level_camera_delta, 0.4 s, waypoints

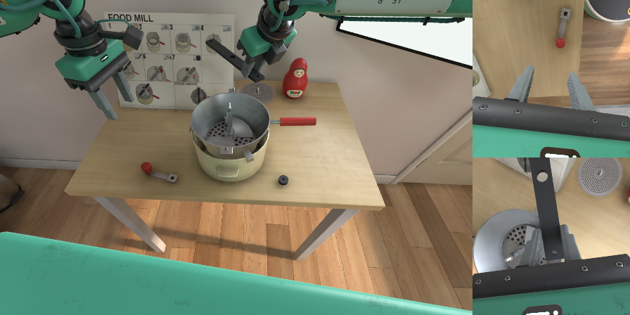R 38 292 495, -25 89 38, 82 -1 57, 27. L -251 301 369, 1 100 0, -29 0 -96, 51. Base. Camera 1332, 0 80 60, 100 0 0

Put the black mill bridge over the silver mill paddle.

R460490388500556501473 L500500500 B500500500
